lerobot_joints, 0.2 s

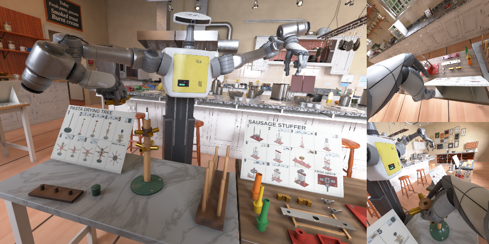R joints 55 86 -72 84 -26 94 114, 440 -383 367, -63 27 -73, 22 96 16, 21, tips 14 24 134, 16 74 135, 7 48 68, -11 46 60. L joints 92 121 -75 122 -79 65 -156, 427 420 504, 0 0 -100, -100 0 0, 24, tips 14 -23 134, 17 -78 135, 7 -47 80, -11 -43 71. Torso joints 792. Base. Camera 1129 -313 471, -93 26 -27, 26 97 6
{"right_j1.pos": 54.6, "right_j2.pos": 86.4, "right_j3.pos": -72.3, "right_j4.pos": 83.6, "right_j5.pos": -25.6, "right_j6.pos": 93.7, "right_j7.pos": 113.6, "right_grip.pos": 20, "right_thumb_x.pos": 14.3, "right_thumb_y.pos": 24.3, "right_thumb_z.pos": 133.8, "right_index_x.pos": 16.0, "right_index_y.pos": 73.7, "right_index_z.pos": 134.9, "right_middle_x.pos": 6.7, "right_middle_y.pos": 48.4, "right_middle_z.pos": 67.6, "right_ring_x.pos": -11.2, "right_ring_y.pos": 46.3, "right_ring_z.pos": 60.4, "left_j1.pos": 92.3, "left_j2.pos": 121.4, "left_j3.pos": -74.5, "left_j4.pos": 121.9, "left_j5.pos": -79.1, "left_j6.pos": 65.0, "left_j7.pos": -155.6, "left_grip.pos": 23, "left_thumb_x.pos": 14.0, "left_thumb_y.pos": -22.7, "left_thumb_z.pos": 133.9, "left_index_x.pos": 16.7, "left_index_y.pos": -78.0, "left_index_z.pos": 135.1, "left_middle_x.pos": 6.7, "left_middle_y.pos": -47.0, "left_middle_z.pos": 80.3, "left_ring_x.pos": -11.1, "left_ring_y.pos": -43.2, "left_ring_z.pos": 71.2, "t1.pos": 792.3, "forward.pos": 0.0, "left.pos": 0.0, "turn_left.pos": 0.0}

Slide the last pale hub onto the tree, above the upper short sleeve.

{"right_j1.pos": 62.5, "right_j2.pos": 78.4, "right_j3.pos": -72.0, "right_j4.pos": 83.5, "right_j5.pos": -32.7, "right_j6.pos": 97.2, "right_j7.pos": 116.9, "right_grip.pos": 5, "right_thumb_x.pos": 14.3, "right_thumb_y.pos": 51.3, "right_thumb_z.pos": 125.8, "right_index_x.pos": 20.3, "right_index_y.pos": 48.6, "right_index_z.pos": 126.8, "right_middle_x.pos": 6.7, "right_middle_y.pos": 48.4, "right_middle_z.pos": 67.5, "right_ring_x.pos": -11.1, "right_ring_y.pos": 45.5, "right_ring_z.pos": 61.1, "left_j1.pos": 92.3, "left_j2.pos": 121.5, "left_j3.pos": -74.6, "left_j4.pos": 121.9, "left_j5.pos": -79.0, "left_j6.pos": 64.9, "left_j7.pos": -155.7, "left_grip.pos": 23, "left_thumb_x.pos": 14.0, "left_thumb_y.pos": -22.6, "left_thumb_z.pos": 134.3, "left_index_x.pos": 16.1, "left_index_y.pos": -78.6, "left_index_z.pos": 135.3, "left_middle_x.pos": 6.6, "left_middle_y.pos": -47.3, "left_middle_z.pos": 80.6, "left_ring_x.pos": -11.2, "left_ring_y.pos": -43.2, "left_ring_z.pos": 71.3, "t1.pos": 792.4, "forward.pos": 0.0, "left.pos": 0.0, "turn_left.pos": 0.0}
